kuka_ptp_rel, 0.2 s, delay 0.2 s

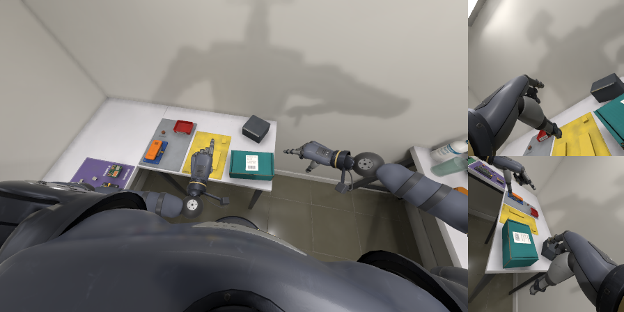R joints 42 68 -74 112 102 -21 -50, 434 -177 200, 14 27 -95, 40 86 30, 72, tips 15 -12 123, 15 105 124, 6 44 74, -10 40 66, -21 39 60. L joints 9 47 -81 122 -73 -84 101, 386 167 204, 77 9 -63, -64 -1 -77, 71, tips 15 12 123, 15 -105 124, 6 -44 74, -10 -40 66, -21 -39 59. Torso joints 877. Base. Head 12 62. Camera 112 13 767, 45 10 -89, 21 -98 0

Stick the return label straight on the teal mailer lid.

R: PTP_REL {A1 -0.55, A2 0.29, A3 0.42, A4 0.03, A5 1.12, A6 0.23, A7 -1.28}
R: GRIP(71.8)
L: PTP_REL {A1 -0.04, A2 -0.06, A3 -0.04, A4 0.04, A5 -0.09, A6 -0.07, A7 -0.10}
L: GRIP(71.6)
